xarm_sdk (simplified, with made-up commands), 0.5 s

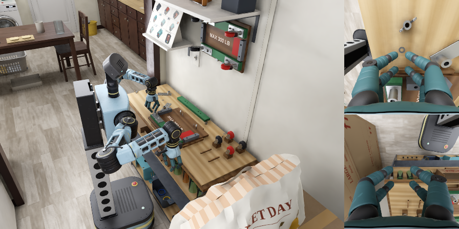R 232 -450 162, 1 0 -100, -16 99 0, 33, tips 19 -25 131, 19 25 131, -19 25 131, -19 -25 131. L 347 237 48, -1 0 -100, 99 15 -1, 13, tips 19 15 131, 19 -15 131, -19 -15 131, -19 15 131. Base. Camera -127 -1345 1129, 31 77 -57, 93 -37 1
right.set_servo_cartesian([231.6, -450.1, 161.9, -180.0, 0.4, -171.0])
right.set_gripper_position(255)
right.move_thumb(18.9, -24.7, 131.0)
right.move_index(18.6, 25.0, 131.2)
right.move_middle(-18.6, 25.3, 131.1)
right.move_ring(-18.6, -25.3, 130.7)
left.set_servo_cartesian([346.8, 237.0, 47.5, -179.7, 0.0, 98.8])
left.set_gripper_position(102)
left.move_thumb(18.6, 14.7, 131.0)
left.move_index(18.6, -15.0, 130.8)
left.move_middle(-18.6, -14.8, 130.8)
left.move_ring(-18.6, 14.9, 131.2)
base.move(0.0, 0.0, 0.0)

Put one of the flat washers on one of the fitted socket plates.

right.set_servo_cartesian([231.4, -449.8, 162.0, -179.9, 0.4, -171.0])
right.move_thumb(18.9, -25.2, 130.9)
right.move_index(18.6, 25.5, 131.1)
right.move_middle(-18.6, 25.4, 131.0)
right.move_ring(-18.6, -25.4, 130.7)
left.set_servo_cartesian([346.7, 236.8, 27.1, -179.8, 0.0, 98.8])
left.move_thumb(18.6, 14.9, 131.1)
left.move_index(18.6, -14.7, 131.5)
left.move_middle(-18.6, -15.3, 131.2)
left.move_ring(-18.6, 14.7, 131.4)
base.move(-0.1, 0.0, 0.0)
